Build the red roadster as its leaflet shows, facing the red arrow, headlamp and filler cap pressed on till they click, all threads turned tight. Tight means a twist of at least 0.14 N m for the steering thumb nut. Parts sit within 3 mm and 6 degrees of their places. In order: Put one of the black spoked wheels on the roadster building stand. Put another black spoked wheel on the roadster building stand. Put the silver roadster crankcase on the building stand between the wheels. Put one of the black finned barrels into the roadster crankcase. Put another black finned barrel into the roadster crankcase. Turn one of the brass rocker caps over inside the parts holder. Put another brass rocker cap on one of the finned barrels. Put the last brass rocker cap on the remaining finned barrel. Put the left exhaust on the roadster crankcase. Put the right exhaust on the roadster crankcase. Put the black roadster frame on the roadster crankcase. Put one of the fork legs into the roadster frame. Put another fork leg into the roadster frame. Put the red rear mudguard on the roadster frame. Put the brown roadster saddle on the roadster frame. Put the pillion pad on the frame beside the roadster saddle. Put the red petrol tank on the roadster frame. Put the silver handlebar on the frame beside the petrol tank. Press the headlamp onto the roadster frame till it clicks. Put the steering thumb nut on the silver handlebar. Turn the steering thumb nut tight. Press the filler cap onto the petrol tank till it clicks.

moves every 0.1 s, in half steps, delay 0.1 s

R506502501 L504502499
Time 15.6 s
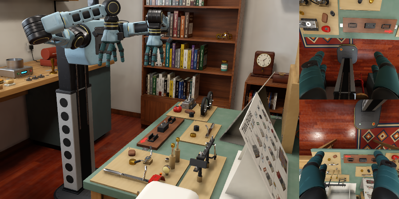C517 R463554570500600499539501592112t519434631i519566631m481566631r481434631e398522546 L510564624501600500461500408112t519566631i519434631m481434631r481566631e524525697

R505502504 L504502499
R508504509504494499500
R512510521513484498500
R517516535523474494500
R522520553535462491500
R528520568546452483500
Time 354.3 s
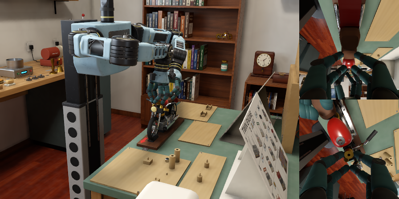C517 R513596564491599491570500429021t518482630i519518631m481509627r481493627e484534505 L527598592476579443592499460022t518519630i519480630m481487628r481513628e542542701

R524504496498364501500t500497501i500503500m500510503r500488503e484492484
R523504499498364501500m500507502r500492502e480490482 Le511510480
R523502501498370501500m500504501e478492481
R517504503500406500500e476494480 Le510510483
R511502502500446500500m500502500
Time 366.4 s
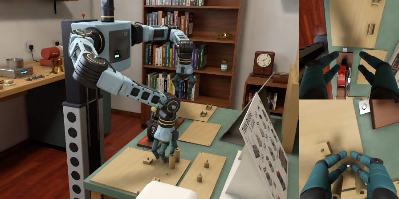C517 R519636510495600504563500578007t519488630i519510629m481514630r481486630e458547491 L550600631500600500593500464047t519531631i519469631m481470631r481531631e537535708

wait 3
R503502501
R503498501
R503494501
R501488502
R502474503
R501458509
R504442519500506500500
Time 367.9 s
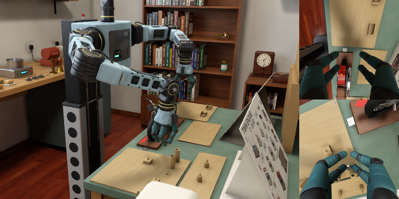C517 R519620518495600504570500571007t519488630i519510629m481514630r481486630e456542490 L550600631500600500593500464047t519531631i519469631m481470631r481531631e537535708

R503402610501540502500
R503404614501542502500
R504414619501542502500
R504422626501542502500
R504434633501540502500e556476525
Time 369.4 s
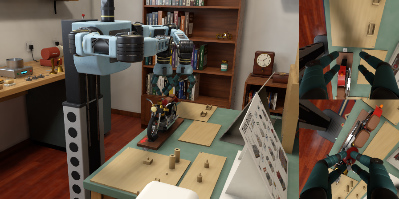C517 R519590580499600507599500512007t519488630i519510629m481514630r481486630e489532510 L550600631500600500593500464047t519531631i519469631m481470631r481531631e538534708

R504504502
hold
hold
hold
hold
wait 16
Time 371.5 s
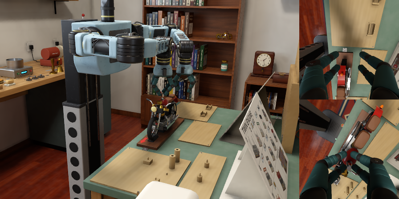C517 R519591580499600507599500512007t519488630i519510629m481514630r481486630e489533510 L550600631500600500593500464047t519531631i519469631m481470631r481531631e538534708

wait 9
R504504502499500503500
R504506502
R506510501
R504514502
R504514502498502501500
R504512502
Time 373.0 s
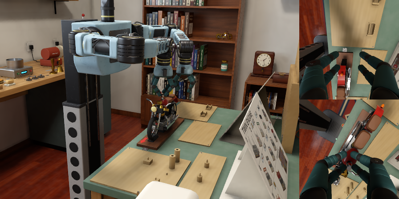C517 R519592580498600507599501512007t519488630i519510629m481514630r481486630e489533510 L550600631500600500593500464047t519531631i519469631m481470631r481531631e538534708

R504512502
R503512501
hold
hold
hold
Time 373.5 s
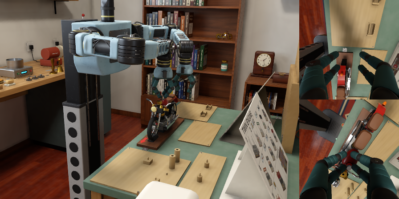C517 R519593580498600506599501511007t519488630i519510629m481514630r481486630e490534510 L550600631500600500593500464047t519531631i519469631m481470631r481531631e538534708

hold
hold
hold
hold
hold
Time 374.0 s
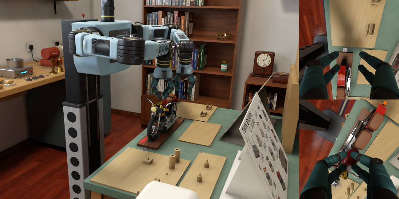C517 R519594580498600506599501511007t519488630i519510629m481514630r481486630e490534510 L550600631500600500593500464047t519531631i519469631m481470631r481531631e538534708

hold
R506502501
Rt500497500i500503500m500498499r500502499
Rt500494501i500508502m500503501r500497501
Rt500492501i500510502m500506501r500494501
Rm500507501r500493501
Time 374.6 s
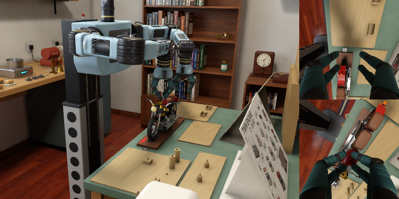C517 R519594580498600506599501511011t519485630i519513629m481515630r481485630e490534510 L550600631500600500593500464047t519531631i519469631m481470631r481531631e538534708

Ri500505501m500505501r500495501
hold
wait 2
R504500502
R502494503
R501486502
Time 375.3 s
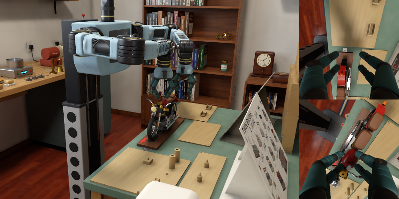C517 R519593580498600506599501511025t519480631i519521631m481521631r481479631e490534510 L550600631500600500593500464047t519531631i519469631m481470631r481531631e538534708

R501480502
R501478502
R493484500
R483492500500500500500
R474500498
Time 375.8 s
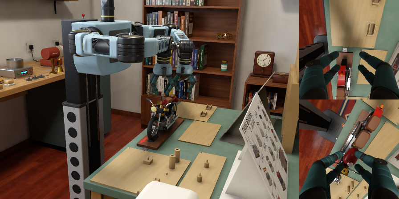C517 R518589580498600507599501511025t519480631i519521631m481521631r481479631e489532510 L550600631500600500593500464047t519531631i519469631m481470631r481531631e538534708

R474502498
R483506500500500500500
R493508500
R500512500
R503514501
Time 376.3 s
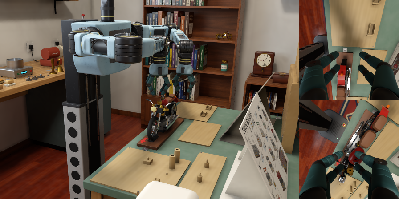C517 R514590580499600507599500511025t519480631i519521631m481521631r481479631e488532508 L550600631500600500593500464047t519531631i519469631m481470631r481531631e538534708

R504514502
R502516503
R502516503
hold
R503510501
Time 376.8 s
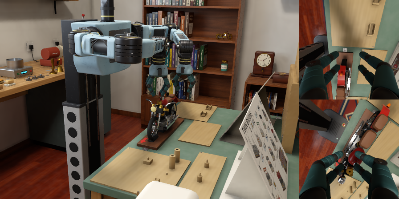C517 R514591580500600506599500511025t519480631i519521631m481519630r481479631e488533508 L550600631500600500593499464047t519531631i519469631m481470631r481531631e538534708

R503502501
R503496501m500503502
R506490501m500503502
R517492503e488492486
R531494506m500501500e493490493 Le511498485
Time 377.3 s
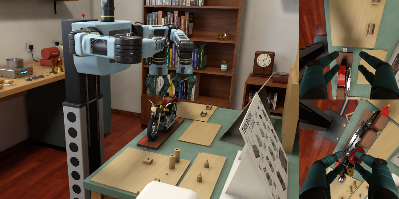C517 R514590580499600506599500511025t519480631i519521631m481522631r481479631e487533508 L550600631500600500593500464047t519531631i519469631m481470631r481531631e538534708

R535500505m500499499
R532504505
R522512504
R512522504
R506528501
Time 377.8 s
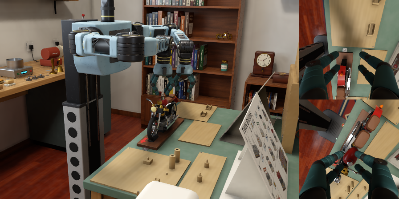C517 R519590580498600506599501511025t519480631i519521631m481521631r481479631e489532510 L550600631500600500593500464047t519531631i519469631m481470631r481531631e538534708

R504528502
hold
R504514502
hold
hold
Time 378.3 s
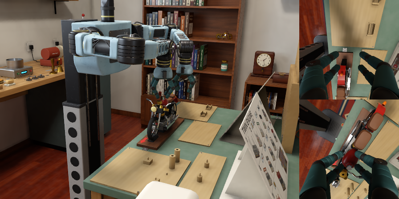C517 R519594580499600507599501511025t519480631i519521631m481521631r481479631e489534510 L550600631500600500593500464047t519531631i519469631m481470631r481531631e538534708

hold
Rt500504500i500495500m500496500r500506499
R503502501500502500500
R503502501500500500500m500496500r500506500
Rt500504500i500495500m500496500r500505500
Rt500504500i500495500m500496500r500504500
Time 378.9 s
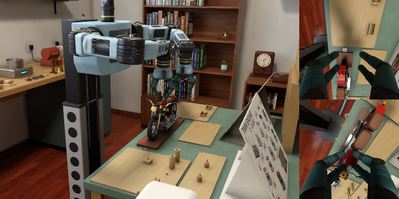C517 R519594580499600507599500511017t519483631i519516631m481518631r481484631e489534510 L550600631500600500593500464047t519531631i519469631m481470631r481531631e538534708

R504502502t500504500m500496500r500503500
Rt499500500i500499499m500498499r500502499
R504500502t500502499i500495498m500494498r500507498
R504498502t500503498i500493497m500492497r500509496
R504496502t500505499i500493498m500491497r500510497
Rt500503499i500495498r500509497
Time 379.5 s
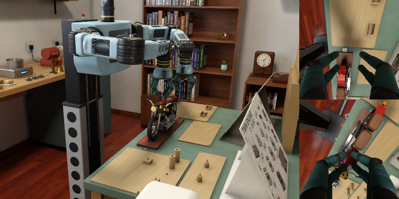C517 R519594580499600507599500511008t519487630i519511630m481515631r481486631e489534510 L550600631500600500593500464047t519531631i519469631m481470631r481531631e538534708

Rr500509497
hold
hold
R503504501
R503506501
R503508501
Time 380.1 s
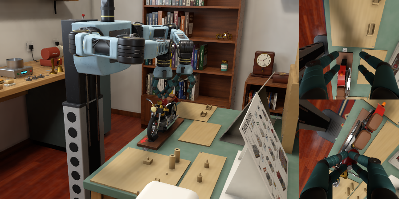C517 R519593580499600507599500511000t519491629i519505628m481515631r481487631e489533510 L550600631500600500593500464047t519531631i519469631m481470631r481531631e538534708

R504508502
hold
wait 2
Rt500499500i500501500m500492497r500507497
Rt500495501i500507502m500498499r500501499
Rt500490502i500513503m500504500r500494500
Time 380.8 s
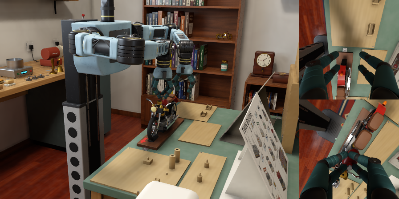C517 R519594580499600507599500511000t519490629i519506628m481515631r481487631e489534510 L550600631500600500593500464047t519531631i519469631m481470631r481531631e538534708

Rt500490502i500514503m500506500r500492500
Rm500506500r500492500
Rr500495500
Rm500502500r500498500
R504500499
R503486501i500501500
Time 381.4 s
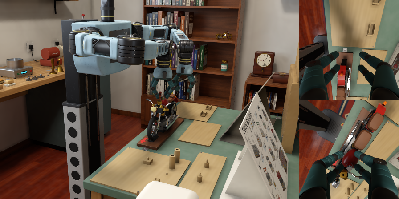C517 R519594580499600507599500511025t519480631i519520631m481521631r481478631e489534510 L550600631500600500593500464047t519531631i519469631m481470631r481531631e538534708

R503468501
R504446502
R504428502
R504406502
R504392502e483444490
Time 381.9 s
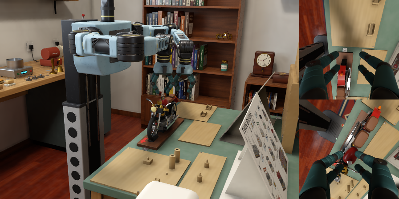C517 R519587580499600507599500511025t519479631i519521631m481521631r481478631e489531510 L550600631500600500593500464047t519531631i519469631m481470631r481531631e538534708

R504392502
R504406502
R504440502
R504474502
hold
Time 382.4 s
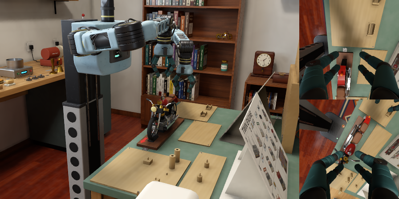C517 R519567580499600507599500511026t519479631i519521631m481521631r481478631e489521511 L550600631500600500593500464047t519531631i519469631m481470631r481531631e538534708

hold
hold
hold
hold
hold
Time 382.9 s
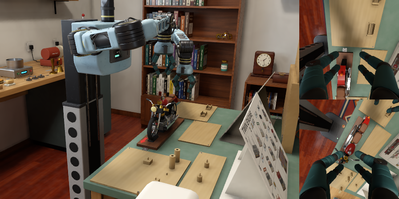C517 R519566580499600507599500511026t519479631i519521631m481521631r481478631e489521511 L550600631500600500593500464047t519531631i519469631m481470631r481531631e538534708

hold
hold
hold
hold
hold
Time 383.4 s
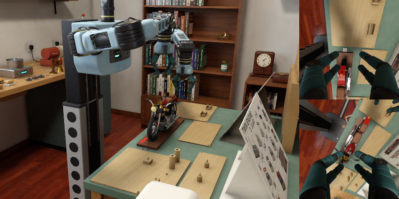C517 R519566580499600507599500511026t519479631i519521631m481521631r481478631e489521511 L550600631500600500593500464047t519531631i519469631m481470631r481531631e538534708

done
